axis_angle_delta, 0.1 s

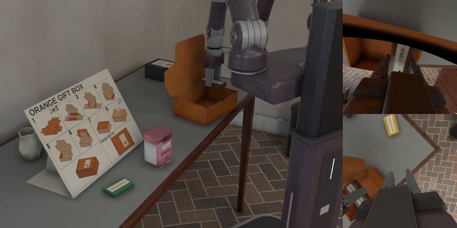R 444 -136 942, 41 1 -91, -10 -99 -5, 34. L 409 50 902, 0 0 -100, 35 -94 0, 53. Base. Camera -974 1167 1579, 76 -49 -43, -55 -84 0

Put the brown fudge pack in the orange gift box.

right position: 0.0 0.0 0.0
left position: 0.5 -0.8 -0.4; rotation: -0.26 -0.11 -0.96 1.8; gripper: 5.0
base: 0.0 0.0 0.0
